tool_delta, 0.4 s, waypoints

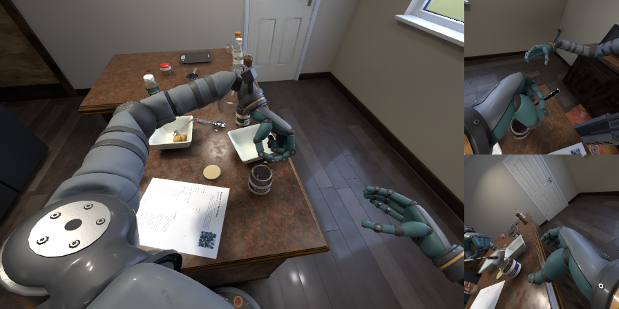R 333 424 192, -85 26 46, 48 0 88, 83, tips 15 -2 124, 21 96 125, 4 96 125, -12 97 122, -28 97 106. L 98 354 271, -11 69 -72, -99 -7 9, 0, tips 18 -37 107, 19 -53 108, 6 -44 68, -10 -41 61, -22 -40 55. Camera 1471, 0 76 65, 100 0 0

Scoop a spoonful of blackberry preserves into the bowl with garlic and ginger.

R500500500500500500499t500500500i500500500m500500500r500501500l500500500 L480505499501517491501t501495497i500503499m500500500r500500500l501500500
